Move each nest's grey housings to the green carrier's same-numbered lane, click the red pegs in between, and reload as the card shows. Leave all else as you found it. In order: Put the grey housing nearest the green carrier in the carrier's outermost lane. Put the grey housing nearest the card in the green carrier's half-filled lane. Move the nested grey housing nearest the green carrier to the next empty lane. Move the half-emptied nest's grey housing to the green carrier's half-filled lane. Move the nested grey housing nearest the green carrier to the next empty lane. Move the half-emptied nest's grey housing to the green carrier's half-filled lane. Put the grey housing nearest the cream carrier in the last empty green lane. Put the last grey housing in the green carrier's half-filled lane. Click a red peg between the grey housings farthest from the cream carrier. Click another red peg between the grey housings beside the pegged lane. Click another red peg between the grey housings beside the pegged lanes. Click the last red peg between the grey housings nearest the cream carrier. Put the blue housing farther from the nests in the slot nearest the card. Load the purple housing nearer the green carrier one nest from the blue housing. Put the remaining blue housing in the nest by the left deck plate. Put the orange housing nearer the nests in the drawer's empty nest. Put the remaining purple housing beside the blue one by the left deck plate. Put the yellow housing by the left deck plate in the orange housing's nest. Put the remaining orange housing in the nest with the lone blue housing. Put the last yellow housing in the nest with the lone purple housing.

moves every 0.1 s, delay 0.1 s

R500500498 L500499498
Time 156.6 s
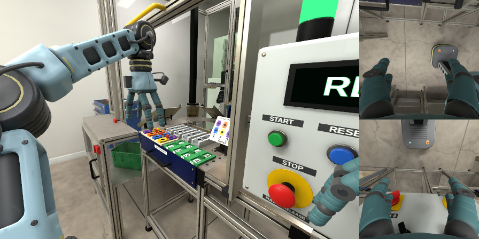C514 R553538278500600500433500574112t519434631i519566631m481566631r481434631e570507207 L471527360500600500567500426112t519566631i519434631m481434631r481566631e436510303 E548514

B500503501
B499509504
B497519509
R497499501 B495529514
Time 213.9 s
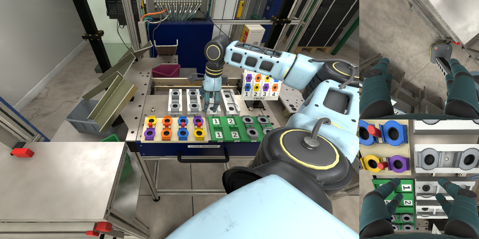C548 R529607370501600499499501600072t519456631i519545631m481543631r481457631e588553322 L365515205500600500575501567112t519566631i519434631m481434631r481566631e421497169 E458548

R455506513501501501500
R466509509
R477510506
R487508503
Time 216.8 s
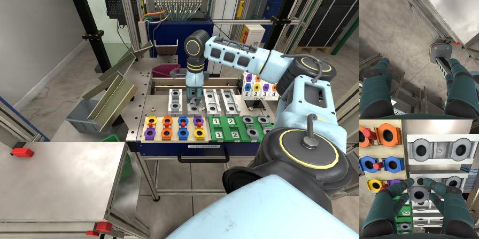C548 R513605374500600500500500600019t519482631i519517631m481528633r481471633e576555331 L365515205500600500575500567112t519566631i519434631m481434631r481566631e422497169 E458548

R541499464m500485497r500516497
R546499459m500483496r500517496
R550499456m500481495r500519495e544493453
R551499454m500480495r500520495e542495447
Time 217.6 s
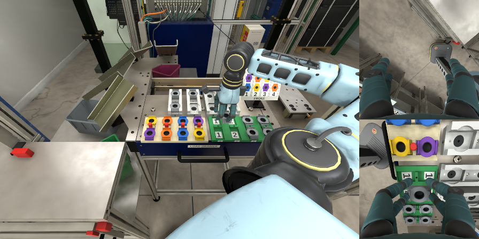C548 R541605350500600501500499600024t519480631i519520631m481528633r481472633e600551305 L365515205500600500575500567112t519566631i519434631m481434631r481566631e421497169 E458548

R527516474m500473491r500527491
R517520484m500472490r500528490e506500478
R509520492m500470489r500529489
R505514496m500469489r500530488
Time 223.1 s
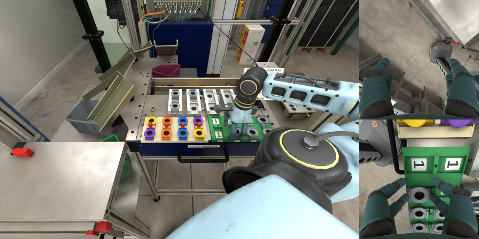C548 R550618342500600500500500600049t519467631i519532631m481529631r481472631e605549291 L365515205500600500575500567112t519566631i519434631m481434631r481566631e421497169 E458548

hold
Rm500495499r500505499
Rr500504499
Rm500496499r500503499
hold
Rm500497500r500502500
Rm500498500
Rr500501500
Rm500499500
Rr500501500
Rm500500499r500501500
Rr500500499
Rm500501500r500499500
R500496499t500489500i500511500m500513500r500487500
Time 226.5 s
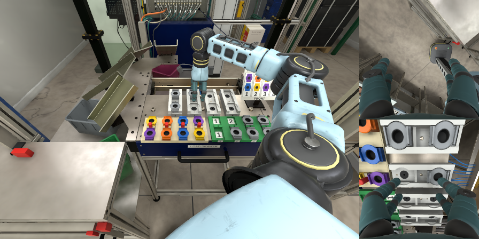C548 R519607386500600498500502600072t519456631i519544631m481544631r481456631e571555334 L365515205500600500575501567112t519566631i519434631m481434631r481566631e422497169 E458548

R484510523
R490509515
R495506508
hold
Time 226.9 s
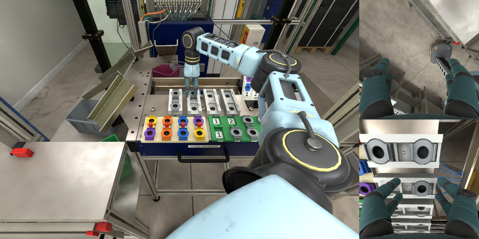C548 R511610397500600499499501600072t519456631i519544631m481544631r481456631e561556339 L365515205500600500575500567112t519566631i519434631m481434631r481566631e422497169 E458548

hold
hold
hold
R501508500t500512500i500488500m500488500r500512500
R501516500
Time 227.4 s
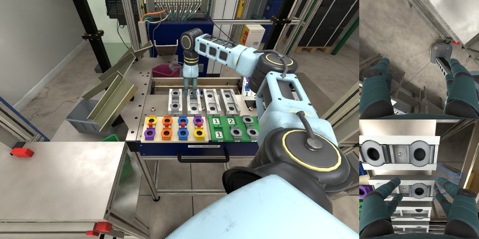C548 R511611398500600500499500600072t519456631i519544631m481544631r481456631e560556339 L365515205500600500575500567112t519566631i519434631m481434631r481566631e422497169 E458548

R501516500t500512500i500488500m500488500r500512500
Rt500512500i500488500m500488500r500512500
Rt500512500i500488500m500488500r500512500
Rt500502500i500497500m500497500r500503500
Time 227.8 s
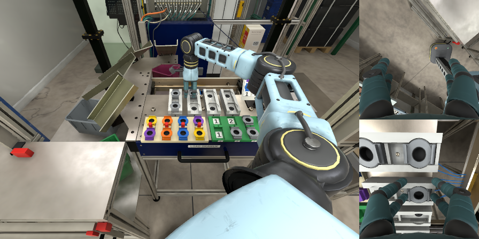C548 R511615398500600500499500600047t519469631i519532631m481532631r481468631e559557339 L365515205500600500575500567112t519566631i519434631m481434631r481566631e422497169 E458548

Rt500501498i500495498m500492498r500507498
Rt500503498i500492497m500487497r500511497
Rt500505498i500491497m500486497r500513497
Rt500507498i500490497m500483496r500516496
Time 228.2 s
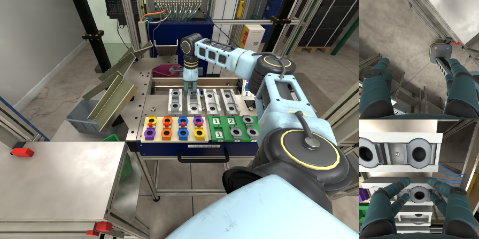C548 R511615399500600500499500600032t519476630i519524631m481530631r481472631e559557339 L365515205500600500575500567112t519566631i519434631m481434631r481566631e422497169 E458548

Rt500506499i500492498m500482496r500517496
R501500499t500505499i500493498m500480495r500519495
R501494499i500496499
R501487499
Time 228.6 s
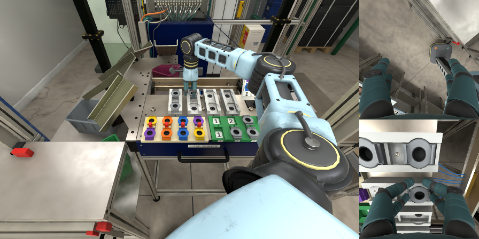C548 R511615399500600500499500600012t519484628i519512627m481529631r481473631e559557339 L365515205500600500575500567112t519566631i519434631m481434631r481566631e422497169 E458548

R500475499
R501468498
R504471494
R509480489
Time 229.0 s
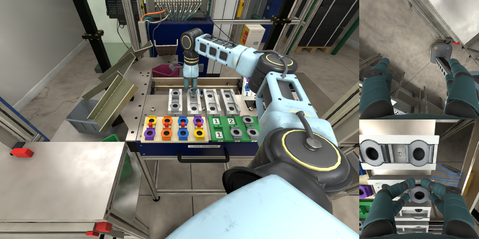C548 R511609398500600500499500600009t519485628i519511627m481529631r481472631e560556339 L365515205500600500575500567112t519566631i519434631m481434631r481566631e422497169 E458548

R516490482
R524495475
R534498466
R542499458499501500500
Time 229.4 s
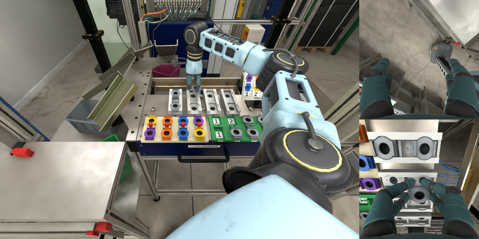C548 R515605394500600501499499600009t519485628i519510627m481529631r481472631e566555337 L365515205500600500575500567112t519566631i519434631m481434631r481566631e422497169 E458548

R547499452
R550499449499501500500
R551499447
R552500446
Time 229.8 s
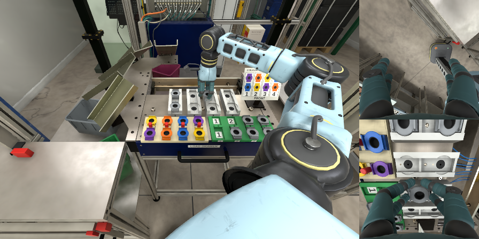C548 R526604383500600501499499600009t519485628i519510627m481529631r481472631e582553327 L365515205500600500575500567112t519566631i519434631m481434631r481566631e422497169 E458548

R550500447e545493446
R547501451e538495446
R538508460e528498455
R527517470498501500500
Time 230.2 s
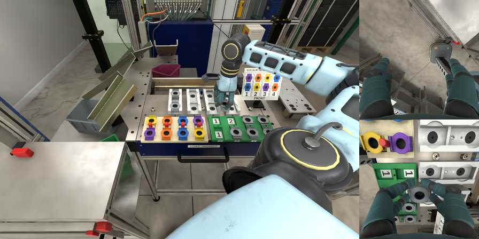C548 R541604367500600501500499600009t519485628i519510627m481529631r481472631e597551311 L365515205500600500575500567112t519566631i519434631m481434631r481566631e421497169 E458548

R516521482
R509520490
R505513495
hold
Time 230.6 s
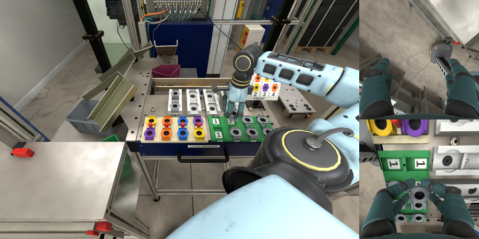C548 R549609359500600500500500600009t519485628i519510627m481529631r481472631e601551302 L365515205500600500575500567112t519566631i519434631m481434631r481566631e421497169 E458548

hold
hold
hold
R500500499
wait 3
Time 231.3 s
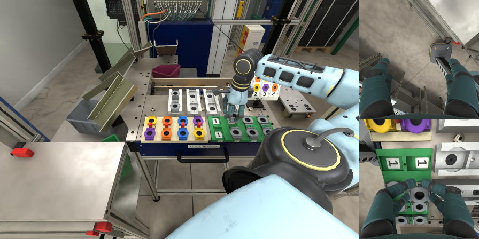C548 R550612358500600500501500600009t519485628i519510627m481529631r481472631e602551302 L365515205500600500575500567112t519566631i519434631m481434631r481566631e421497169 E458548

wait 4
R501507499
R501514499500499500500
R501518499
R501516499
